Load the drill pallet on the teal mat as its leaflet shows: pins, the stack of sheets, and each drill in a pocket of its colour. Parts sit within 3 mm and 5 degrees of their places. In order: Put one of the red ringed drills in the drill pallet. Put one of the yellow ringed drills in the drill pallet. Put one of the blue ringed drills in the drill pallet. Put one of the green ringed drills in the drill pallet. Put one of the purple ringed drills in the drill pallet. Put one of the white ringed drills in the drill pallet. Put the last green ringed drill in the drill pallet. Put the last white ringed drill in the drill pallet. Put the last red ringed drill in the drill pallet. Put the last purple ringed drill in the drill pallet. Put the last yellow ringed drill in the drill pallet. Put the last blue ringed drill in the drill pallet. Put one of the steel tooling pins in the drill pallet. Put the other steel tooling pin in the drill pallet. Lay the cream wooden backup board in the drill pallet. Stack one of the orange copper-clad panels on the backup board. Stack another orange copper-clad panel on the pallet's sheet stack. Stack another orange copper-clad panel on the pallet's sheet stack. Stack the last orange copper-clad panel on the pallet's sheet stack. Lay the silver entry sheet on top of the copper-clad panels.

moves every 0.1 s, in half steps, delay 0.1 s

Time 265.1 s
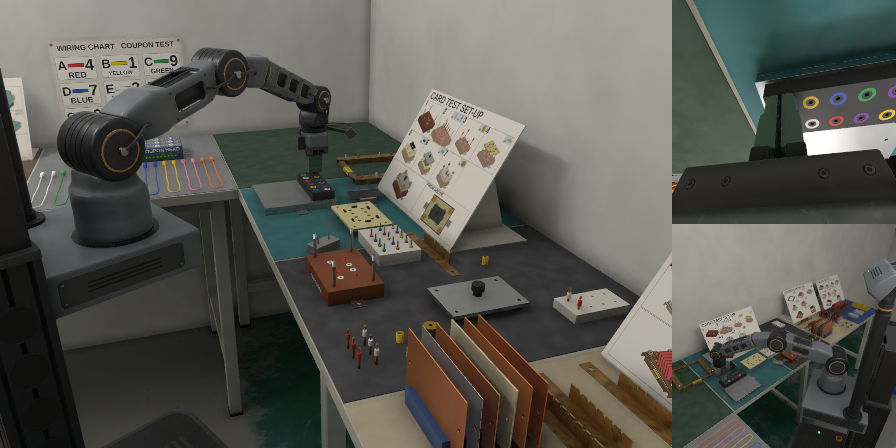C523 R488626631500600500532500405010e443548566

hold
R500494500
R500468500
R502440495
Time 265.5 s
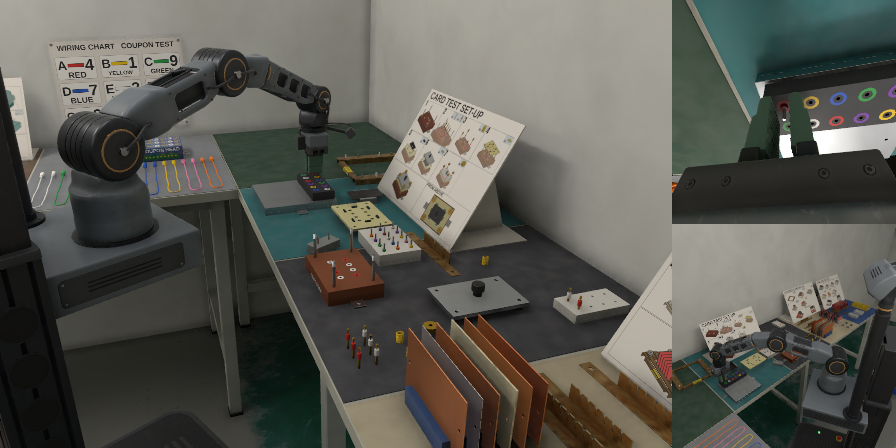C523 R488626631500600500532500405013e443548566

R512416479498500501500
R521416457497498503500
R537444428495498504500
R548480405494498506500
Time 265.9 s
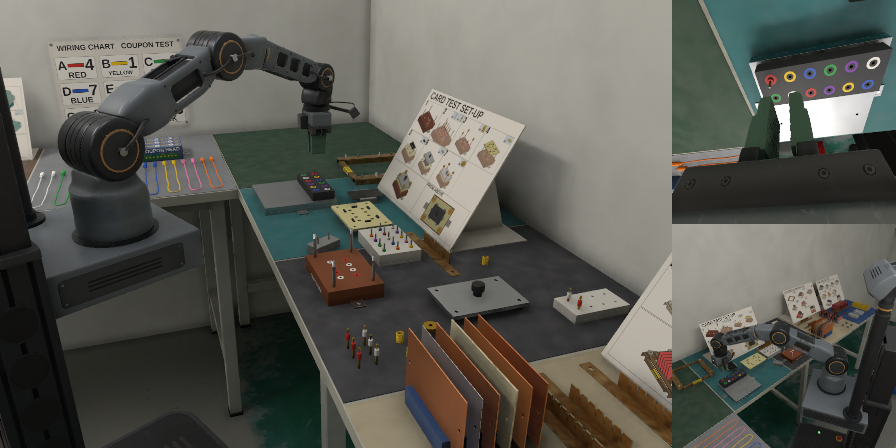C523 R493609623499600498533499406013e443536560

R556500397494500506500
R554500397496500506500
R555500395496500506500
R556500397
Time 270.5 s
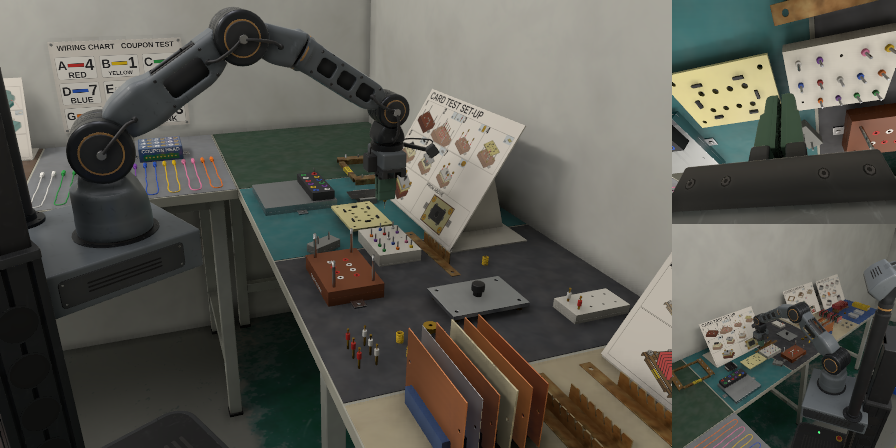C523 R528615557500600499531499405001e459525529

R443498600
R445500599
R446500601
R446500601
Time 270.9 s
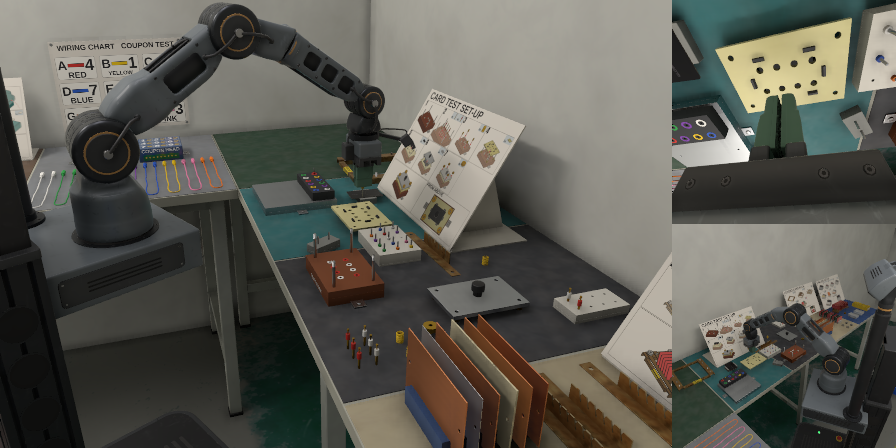C523 R518615575501600500531500405001e455524536

R445500599
R444502597
R445500599
R443500600
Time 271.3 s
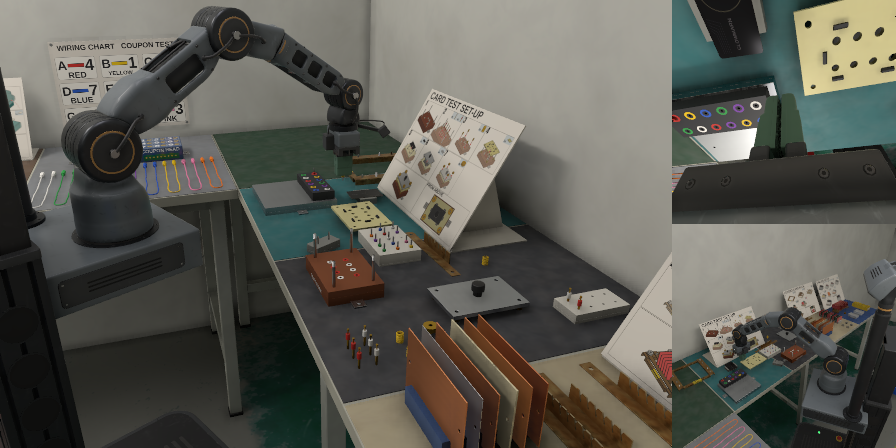C523 R505615598501600500531500405001e449527548

R445500599
R447502598
R448504596
R456514576500498500500
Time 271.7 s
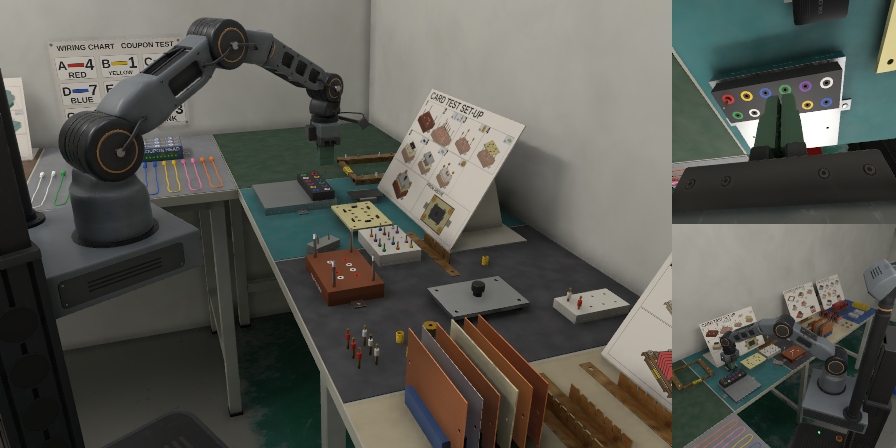C523 R494616619501600500531500405001e444534558

R474526547
R490528520
R498516505
hold
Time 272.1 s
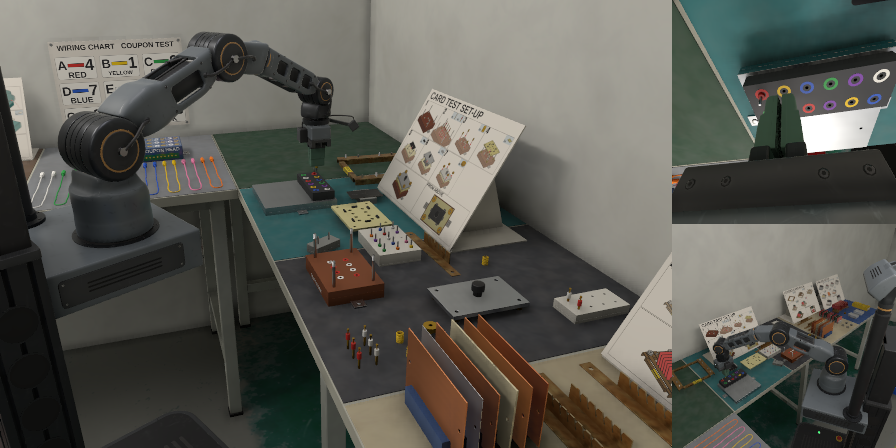C523 R490620625501600500532500405001e443539562

hold
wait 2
R499502498
R499506498
R500510500
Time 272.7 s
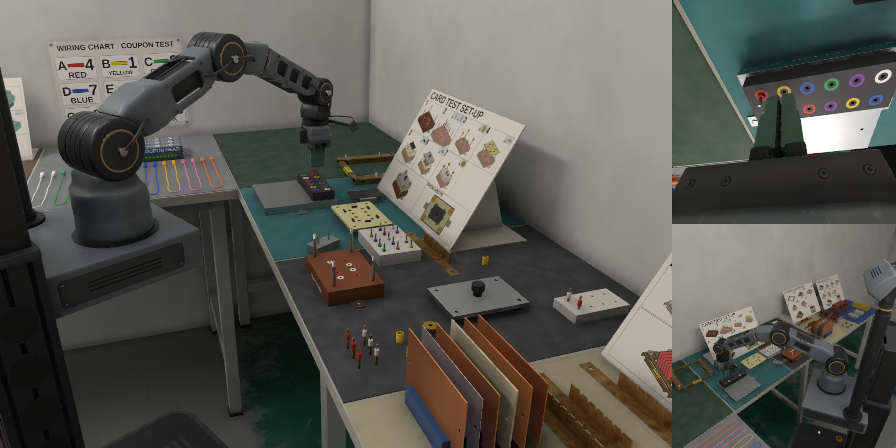C523 R490620625501600500532500405001e443539562

R500512500
R500512500
R500512500
R500512500
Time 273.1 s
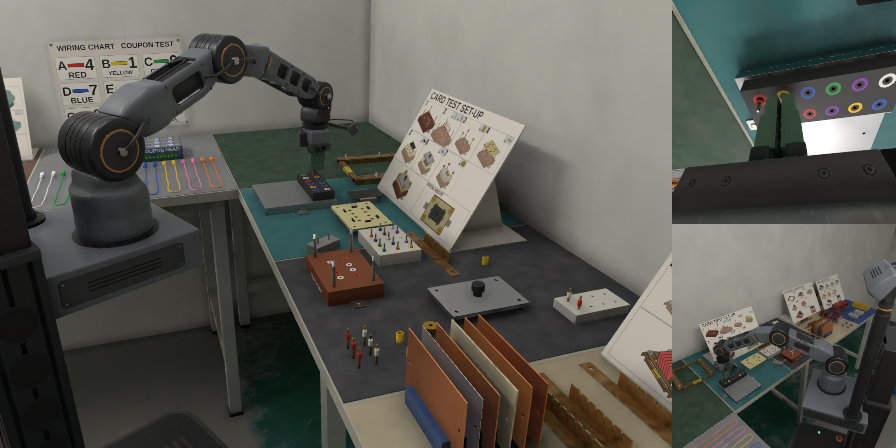C523 R490623625501600500532500405001e443540562

R500510500
R500512500
R500512500
R500512500
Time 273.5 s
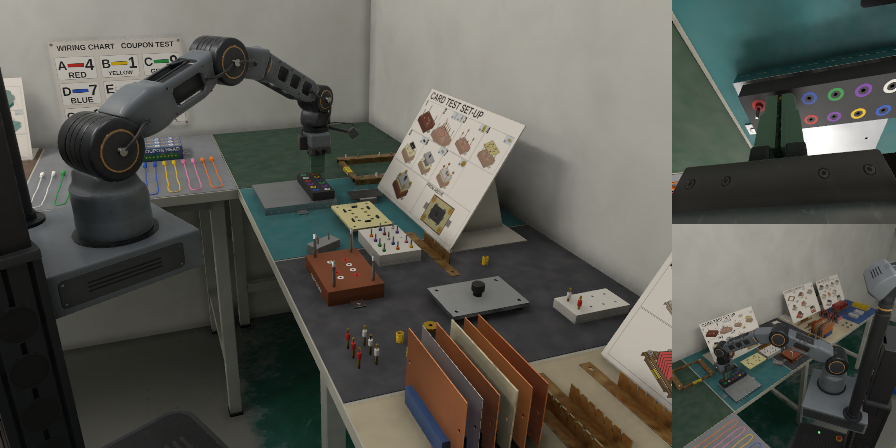C523 R490625625501600500532500405001e444542563

hold
hold
hold
R500502500500500500512
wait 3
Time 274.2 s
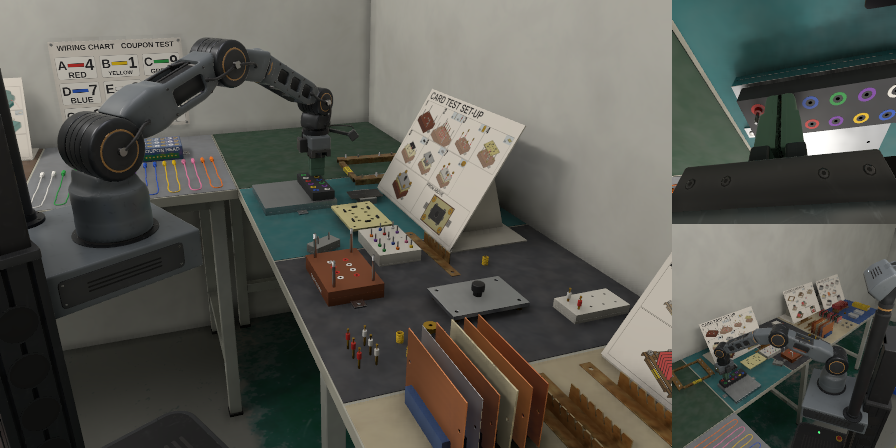C523 R490626625501600500532500405001e444542563

hold
hold
hold
R502486495
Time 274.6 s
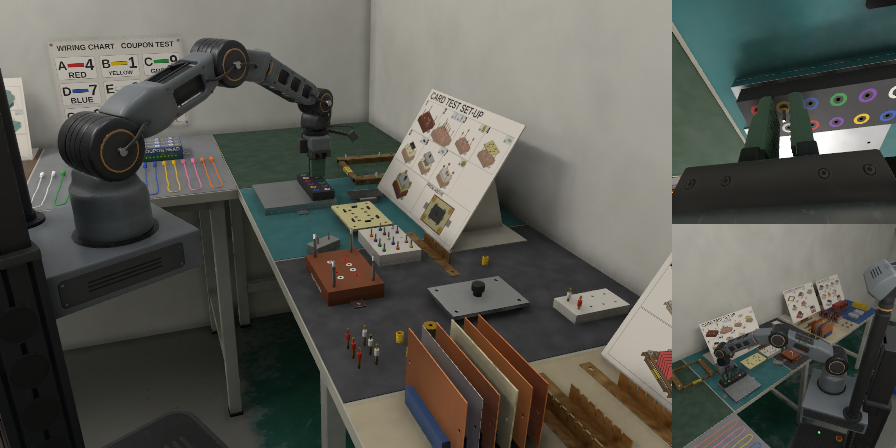C523 R490627625501600500532500405013e444543563

R506466485
R520462459
R536478426
R547496404
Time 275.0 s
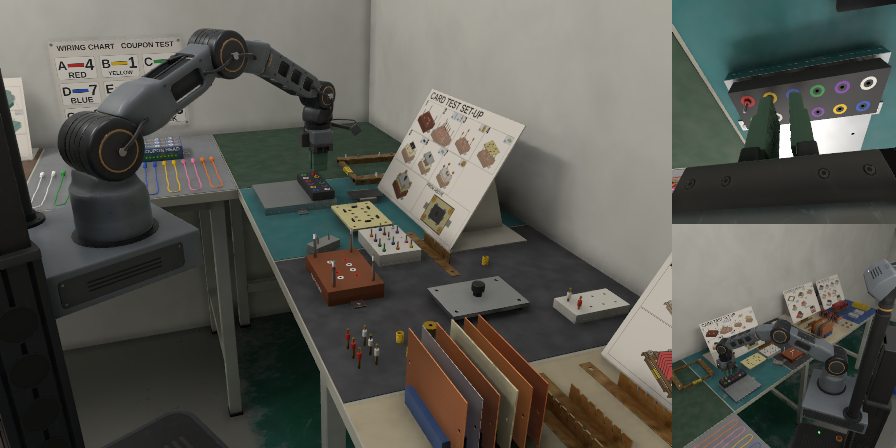C523 R494621617501600500532500405013e445535558

R551500396
R549500397500502500500
R550500398
R550500398
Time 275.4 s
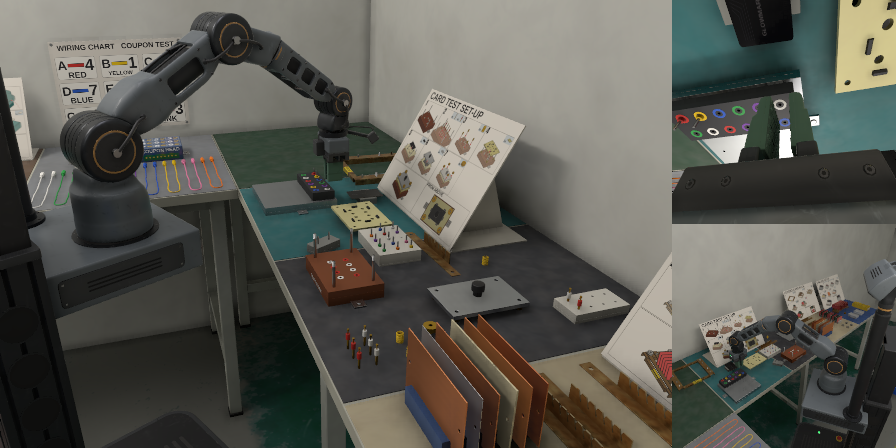C523 R505621596501600500531500405013e449528547

R551500396
R551500396
R550500398
R550500398
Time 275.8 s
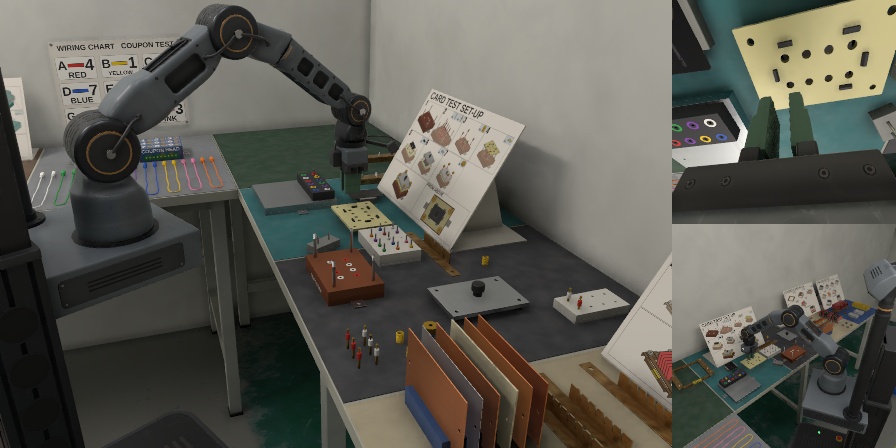C523 R515621574500600500532500405013e454524537

R550500398
R550502398
R548504399
R538512419
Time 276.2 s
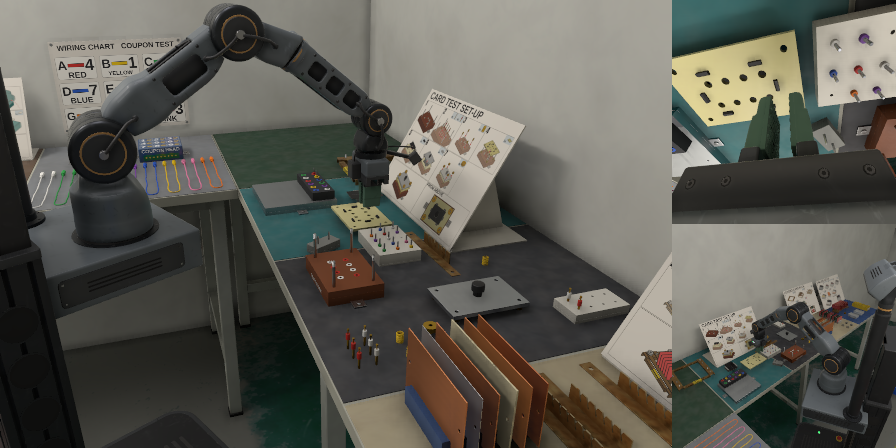C523 R525621553500600500532500405013e459525527

R525524449
R513526477
hold
R499502498500502500500
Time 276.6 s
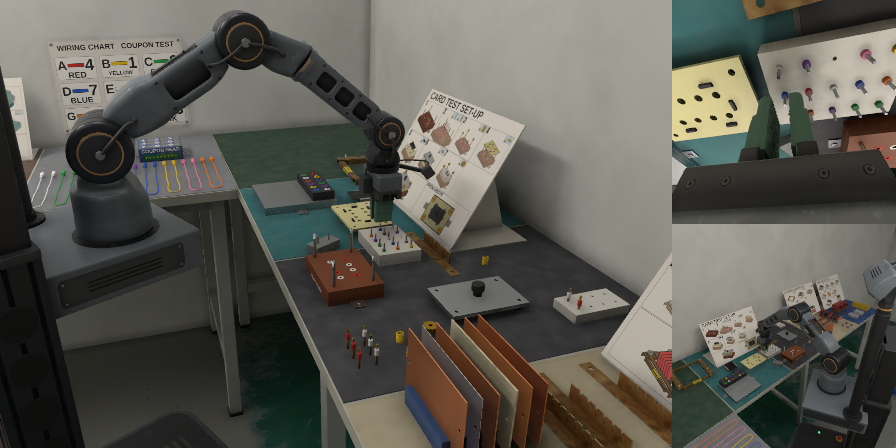C523 R529625546500600500532500405013e462527524

hold
R500500500
R500506500
R500516500
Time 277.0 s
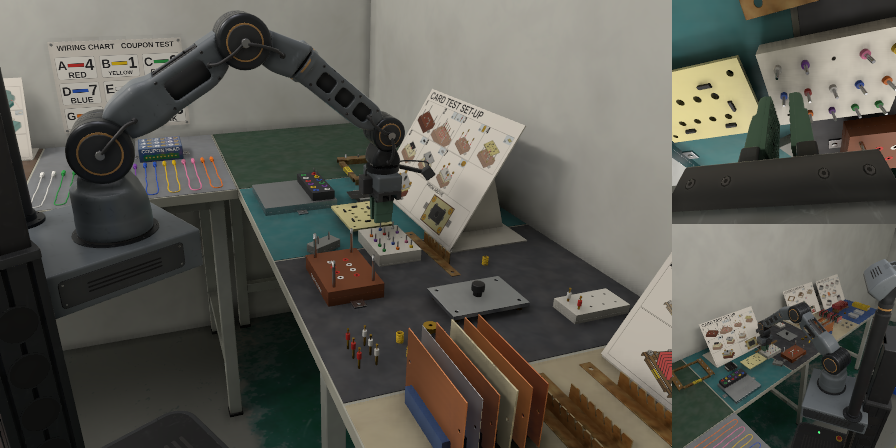C523 R529625546500600500531500405013e462527524

R500522500
R502522499
R500516500
hold
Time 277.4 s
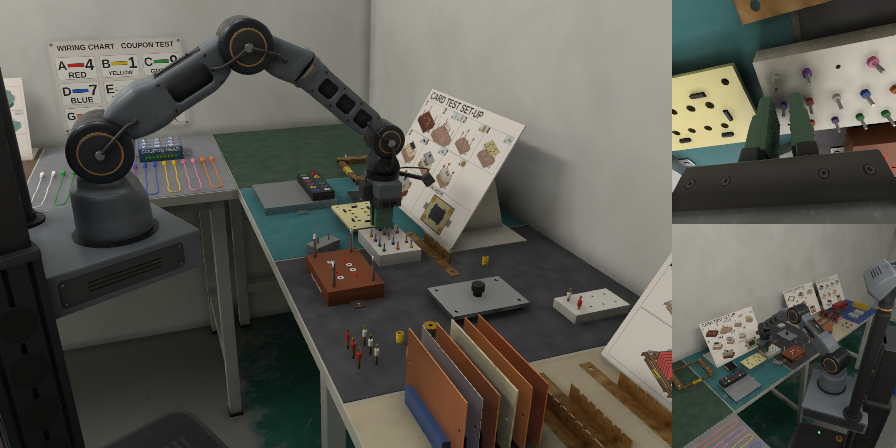C523 R529630546500600500531500405013e464530525

hold
R500500500500500500486
hold
hold
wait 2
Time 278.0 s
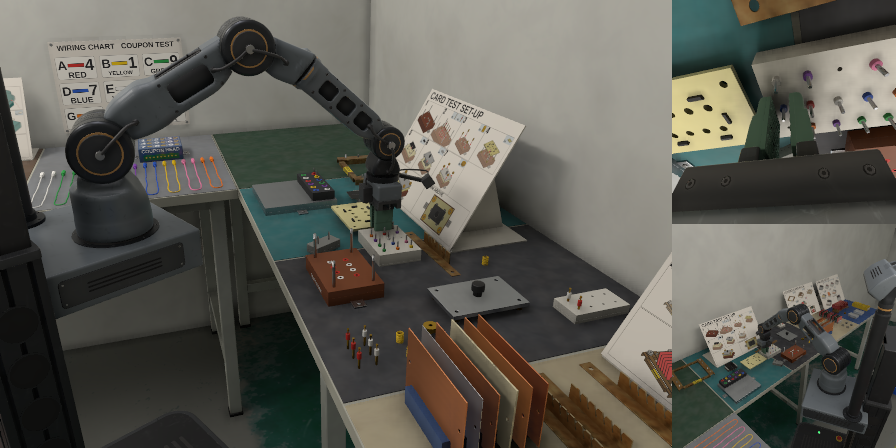C523 R529630546500600500531500405008e464530525

hold
hold
R500484500
R500460500
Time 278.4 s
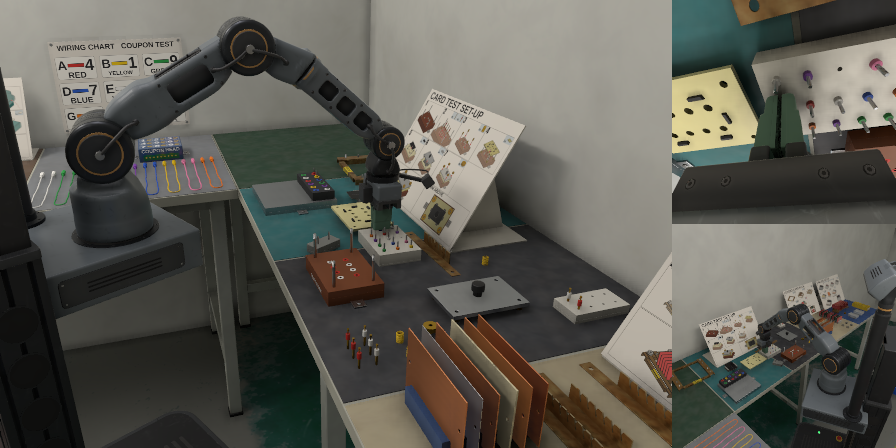C523 R529630546500600500531500405001e463529525

R494436508
R487426523
R476440548
R464472576
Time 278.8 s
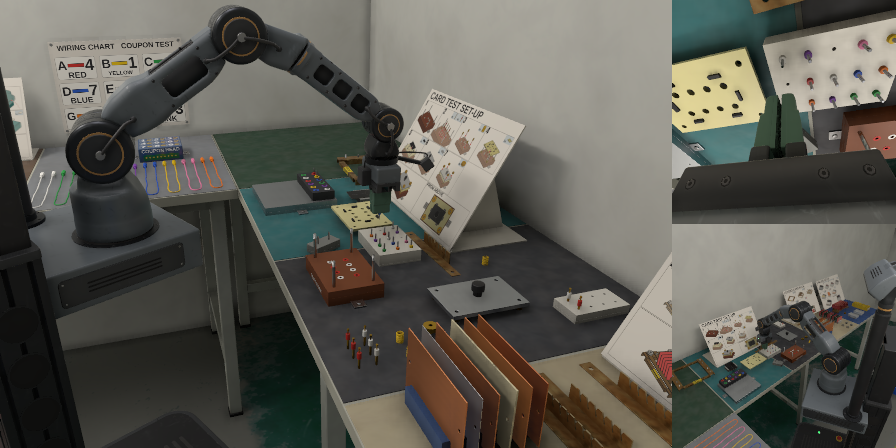C523 R527617549501600500531500405001e458522525

R455496591
R453502596500498500500
R452500595
R452500595
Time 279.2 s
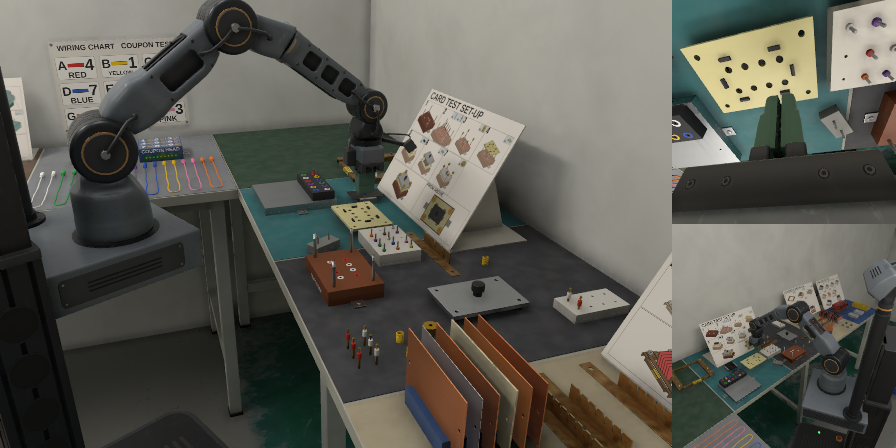C523 R519615565501600500531499405001e454521532

R453500596
R454500594
R455500596
R454500594
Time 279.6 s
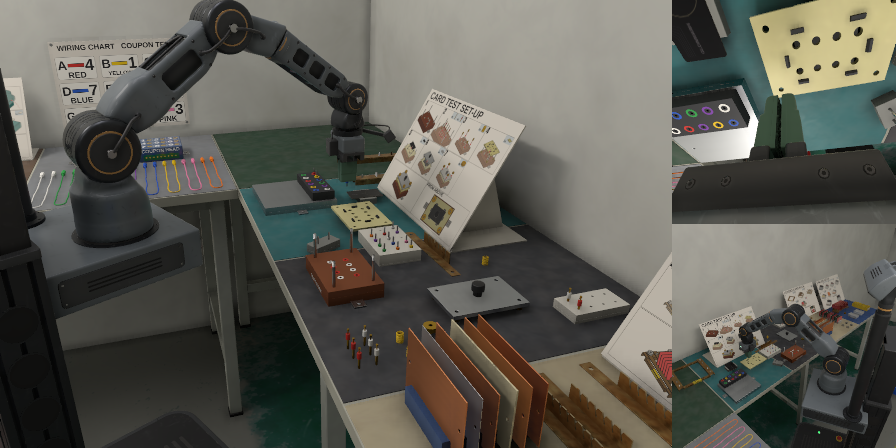C523 R509615585501600500531500405001e450523541

R452500595
R452500595
R454502594
R458506586
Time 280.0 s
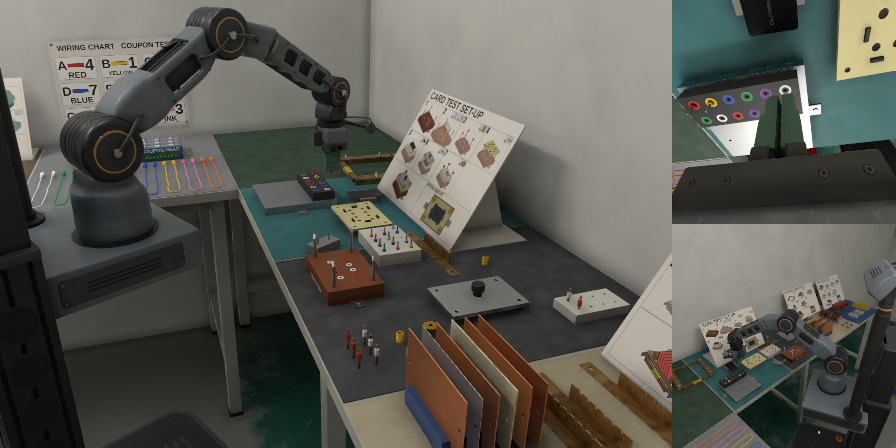C523 R500615605501600500531500405001e446527551

R468516566501498502500
R481528538
R493526515
R498512505
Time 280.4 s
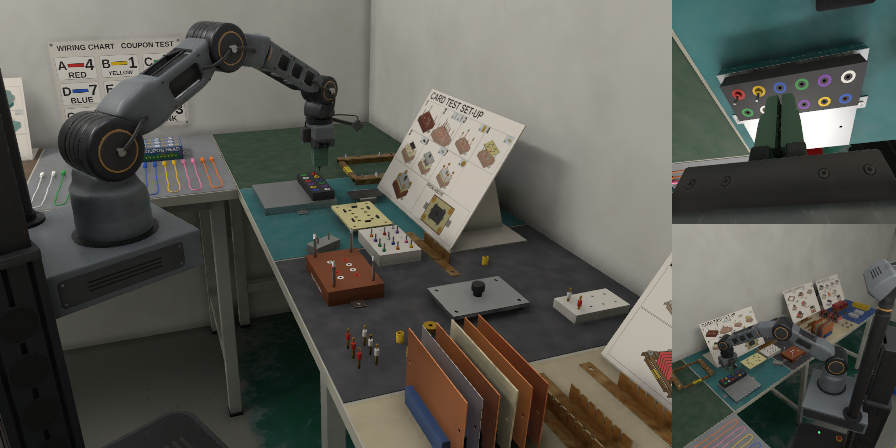C523 R493619619500600500532500405001e444535558

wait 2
R502500499
hold
R502502499
R502506499
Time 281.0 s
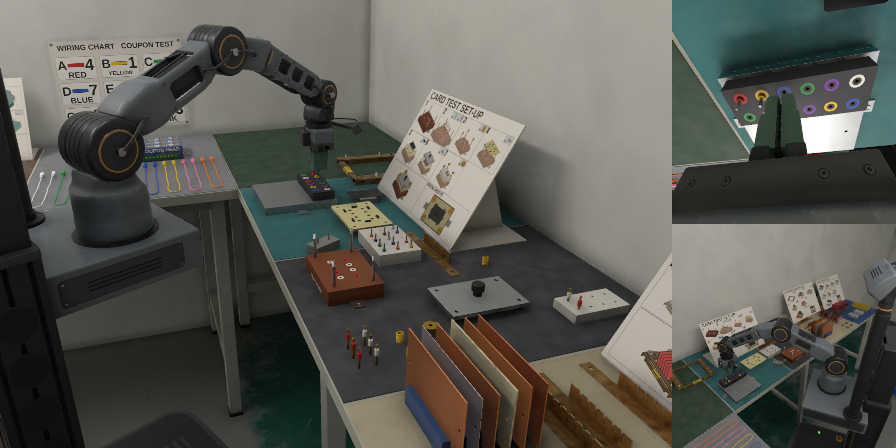C523 R493620619500600500532500405001e444536559

R500510500
R500512500
R500512500
R500512500
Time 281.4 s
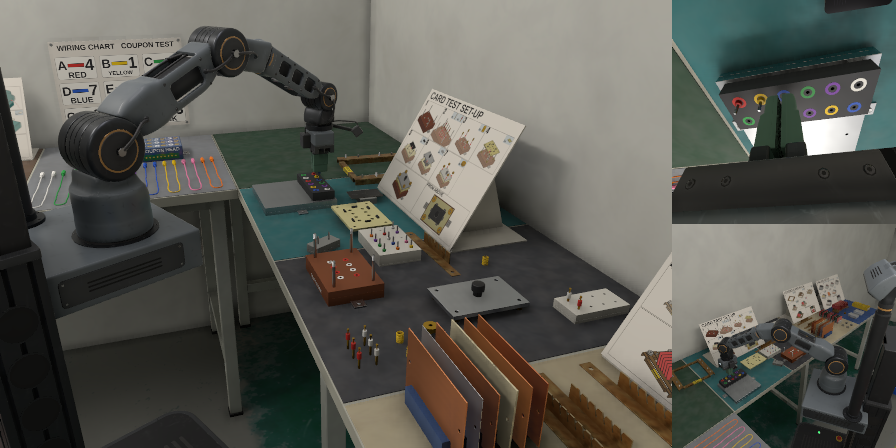C523 R493622619500600500532500405001e444537559

R500512500
R500512500
R500512500
R500512500
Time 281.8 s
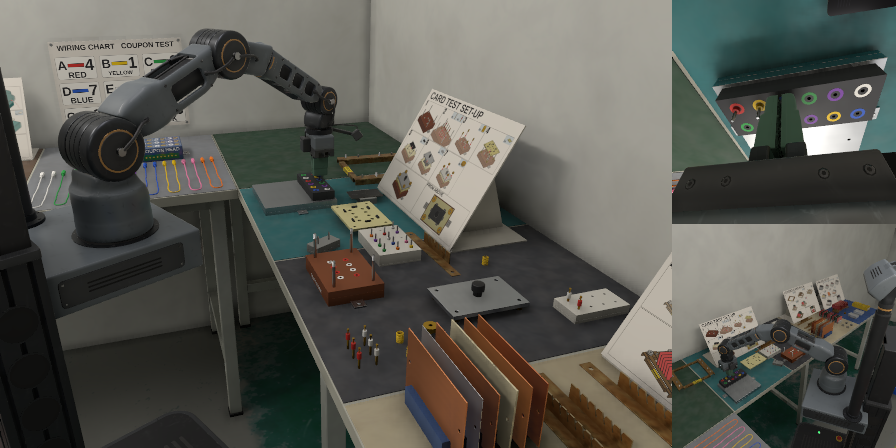C523 R493625619500600500532500405001e445538560

R500510500
hold
R500502500
hold
hold
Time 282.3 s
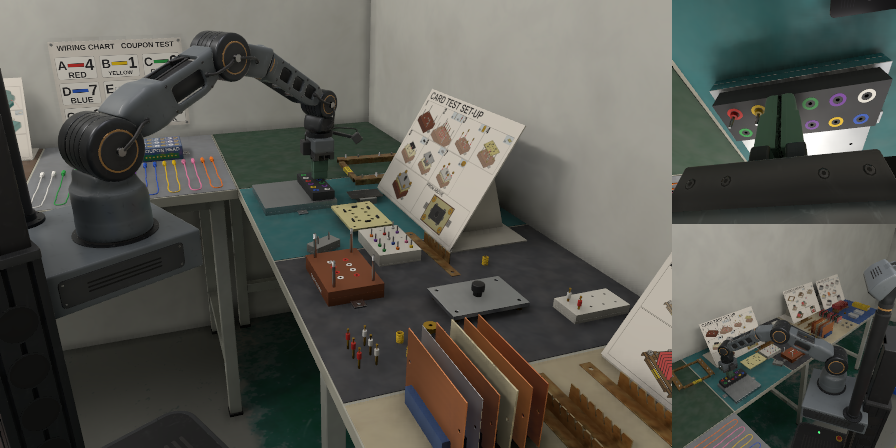C523 R493626619500600500532500405001e445539560

R500502500500500500512
hold
hold
hold
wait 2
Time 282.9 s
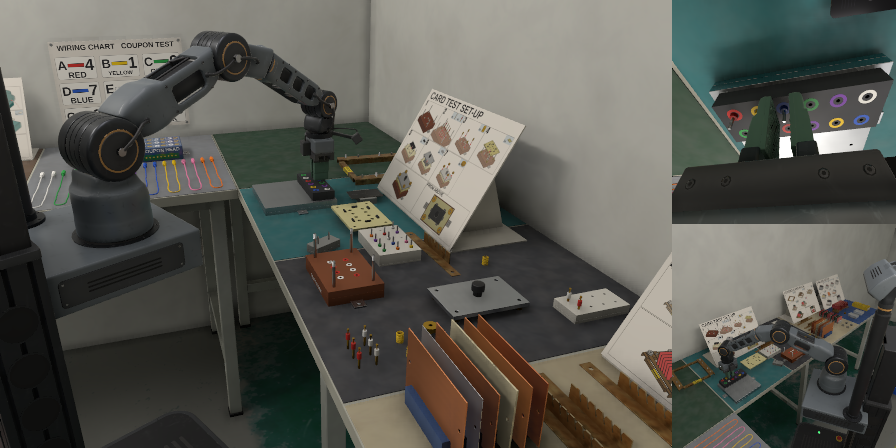C523 R493627619500600500532500405013e445539560

R501492497
R505472490
R512460473
R524472439
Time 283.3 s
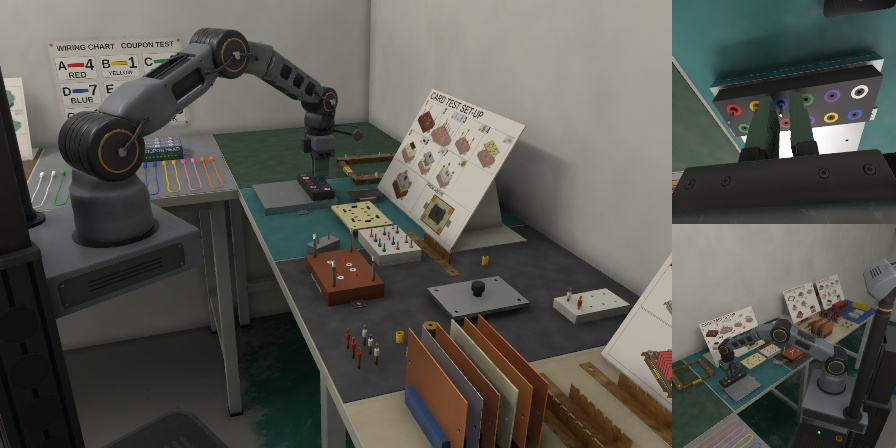C523 R493623618500600500532500405013e445537559

R534490408500502500500
R540500393
R540500393
R540500393
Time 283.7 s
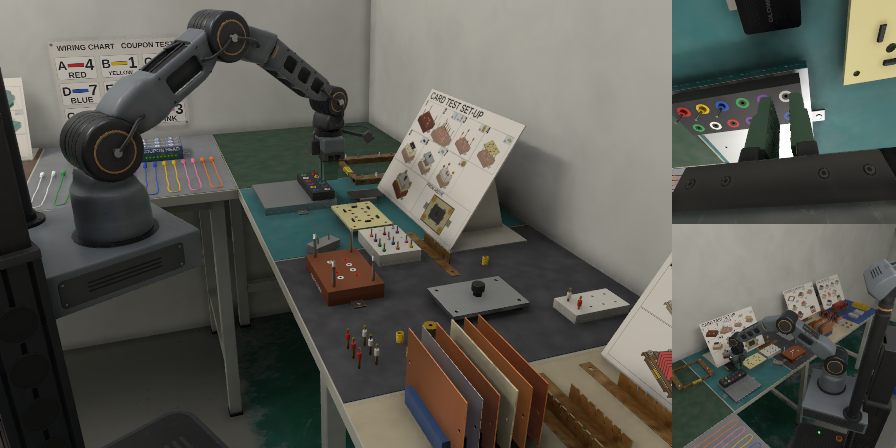C523 R500621599500600501531501405013e447528550

R542500393
R540500393
R539500392
R540500393
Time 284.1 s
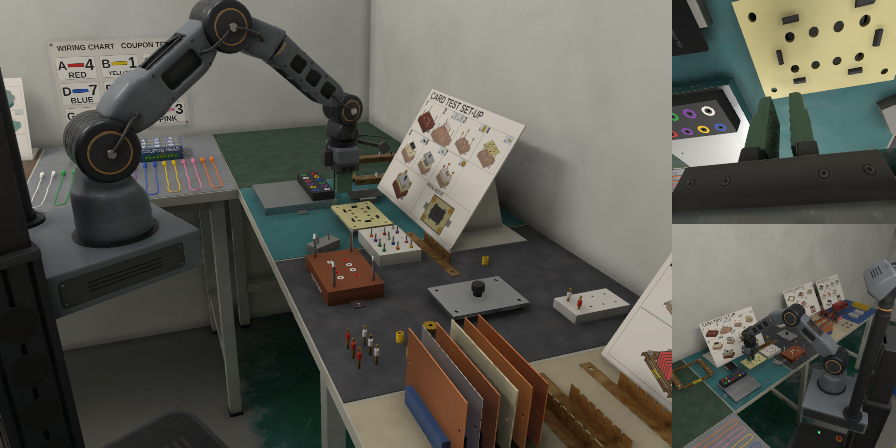C523 R509621574500600501532501405013e451521537

R540500393
R540500393
R540500393
R540500393499502498500
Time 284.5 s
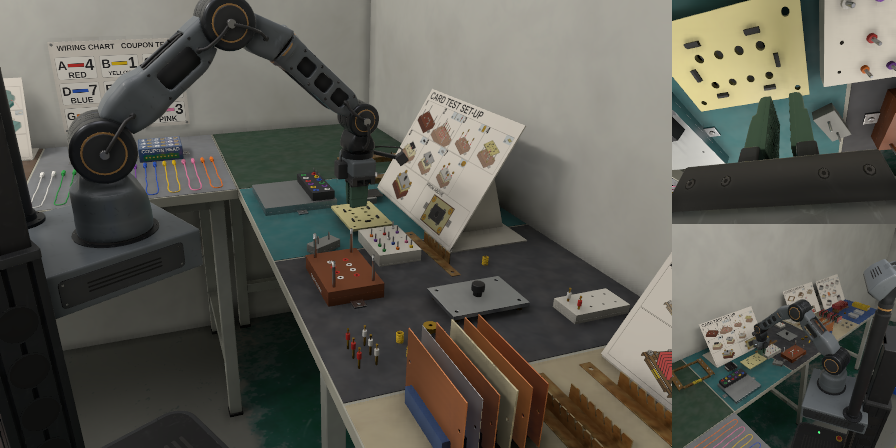C523 R518621552500600501532501405013e455519526

R538500396
R538502394
R535508404
R526520434
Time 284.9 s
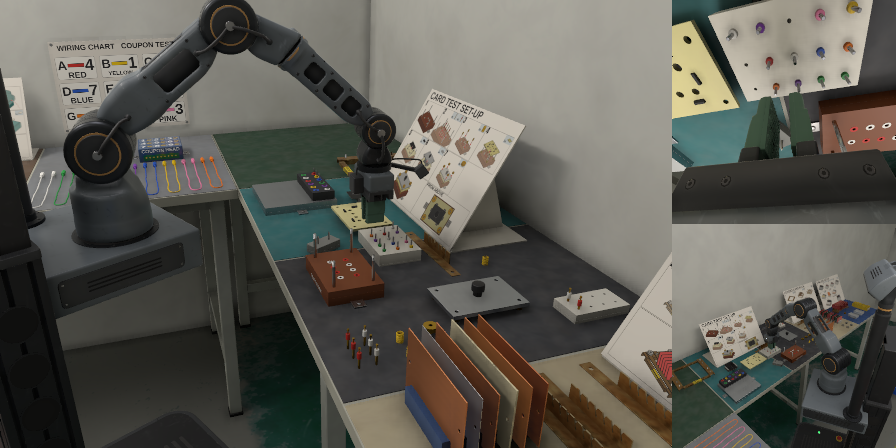C523 R525621533500600500531500405013e458520519

R515526463
R506520485
hold
hold
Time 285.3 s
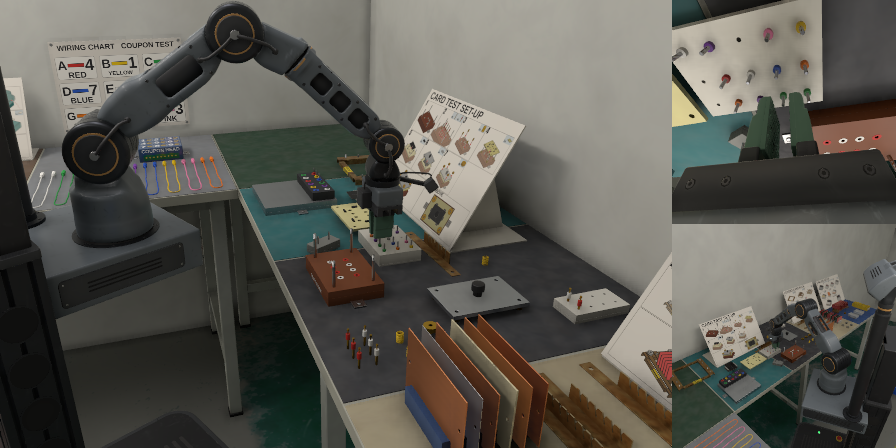C523 R527625525500600500531500405013e461523514

hold
hold
hold
R499500503
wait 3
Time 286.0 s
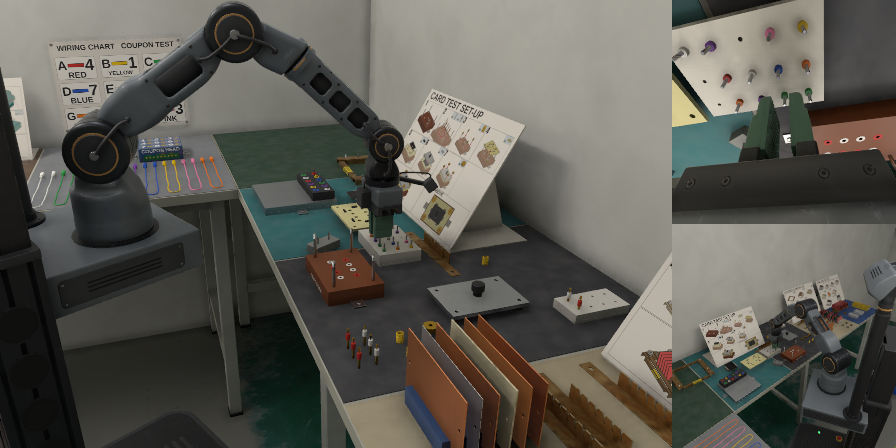C523 R527625526501600500531500405013e461523515

R500510500
R500520500
R500526500
R502520499
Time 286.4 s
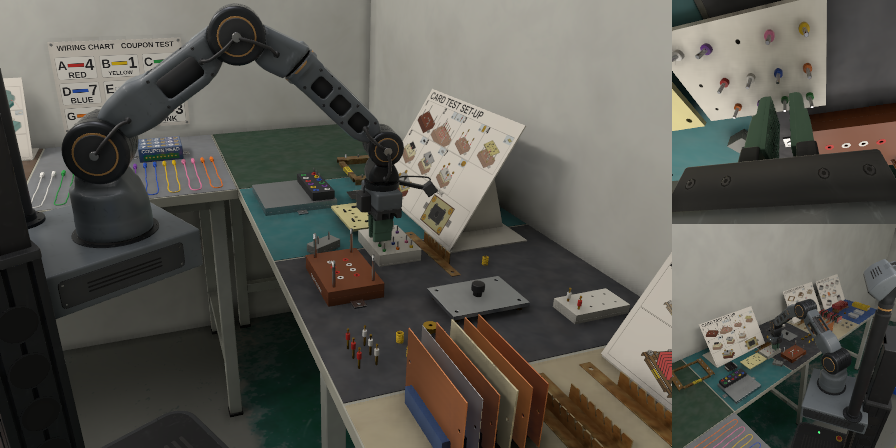C523 R527629526500600500531500405013e463524515

R500512500
hold
hold
R500500500500500500486
hold
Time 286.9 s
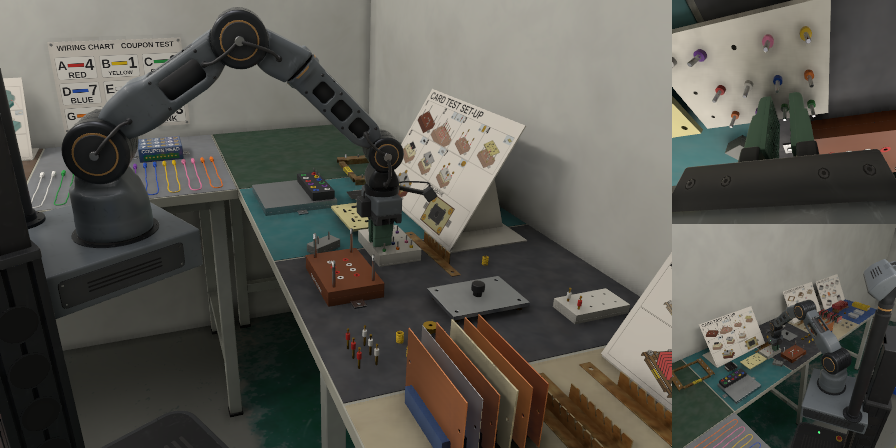C523 R527630526500600500531500405013e463525515

hold
hold
hold
hold
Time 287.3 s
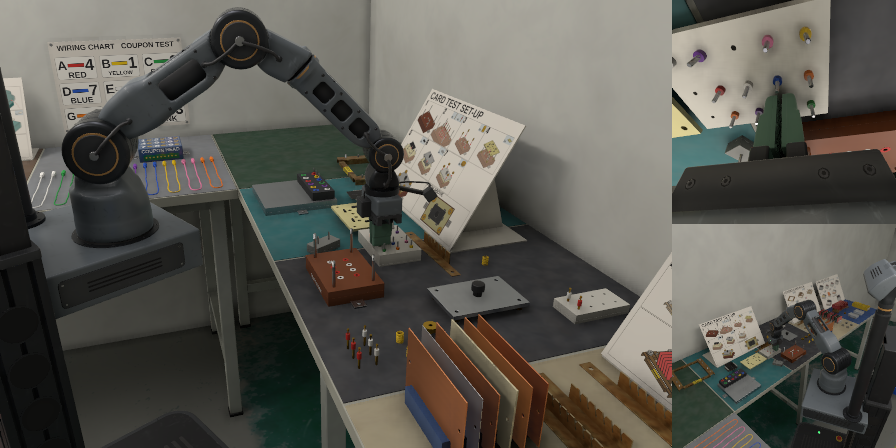C523 R527630526500600500531500405002e463525515

R500496500
R500470500
R499444503
R491430522
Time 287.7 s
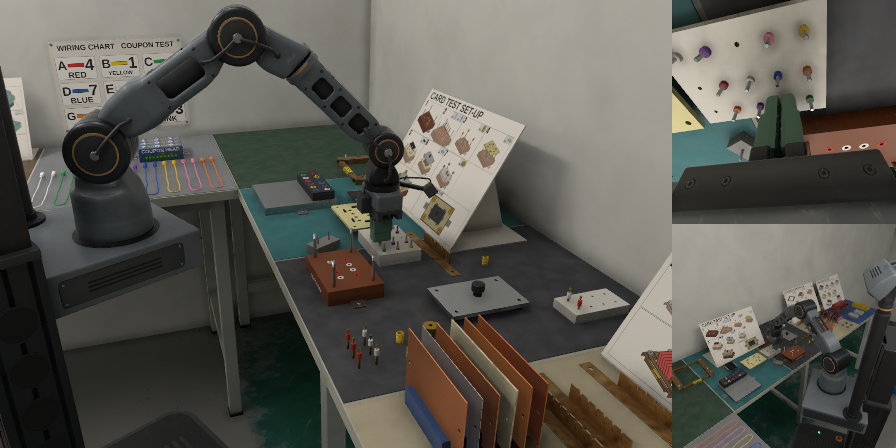C523 R527626526501600500531500405001e462524515

R481434549
R470460578
R462486600
R460500611
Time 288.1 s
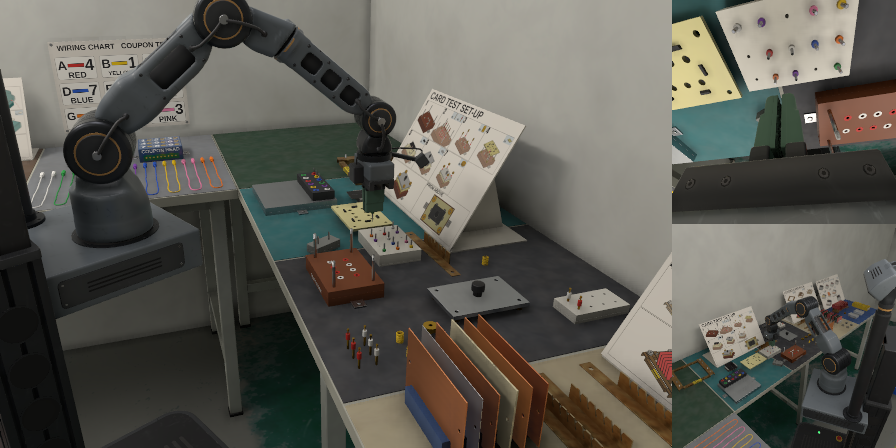C523 R523615538501600500531500405001e456517518

R459500609
R459500609
R459500609
R458502612
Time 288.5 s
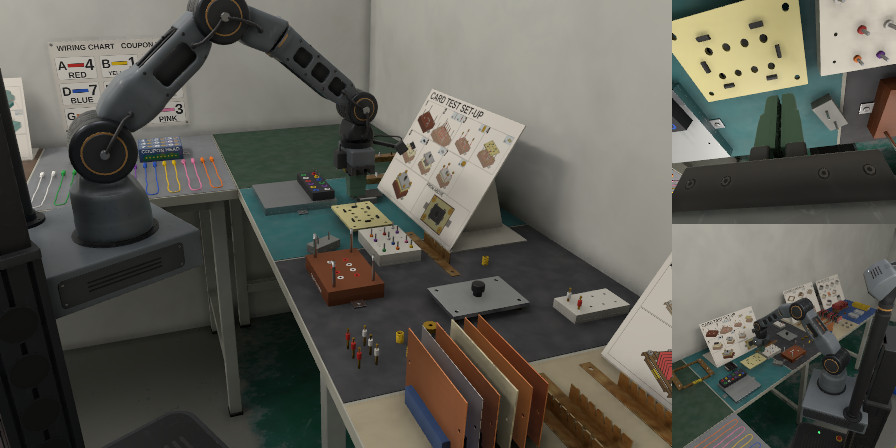C523 R513615564501600500531500405001e451517531

R459500609501498502500
R459500609
R460500611
R459500609
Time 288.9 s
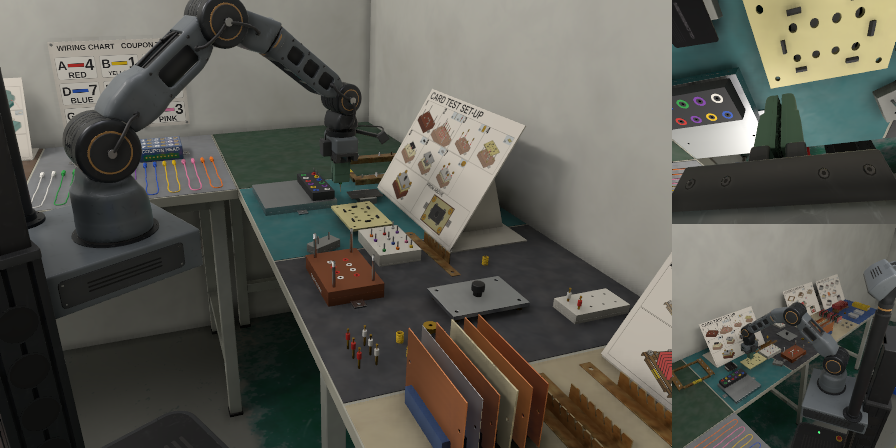C523 R505615587500600500532500405001e448521542

R458500607
R460500607
R462506600
R473520570
